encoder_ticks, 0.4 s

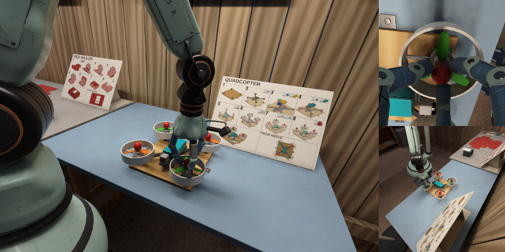R joints 39 8 136 13 29 155, 231 -208 92, 0 -1 -100, -91 42 0, 25, tips 0 -20 146, 19 9 147, -17 12 146. Torso joints 218. Base. Camera -148 -355 406, 83 33 -45, 40 -91 7
2494,2143,3592,2191,2372,3809,25,0,-20,146,19,9,147,-17,12,146,218,0,0,2048

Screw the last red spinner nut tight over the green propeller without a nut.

2507,2052,3562,2159,2493,3835,35,0,-26,146,23,13,147,-22,13,146,218,0,0,2048
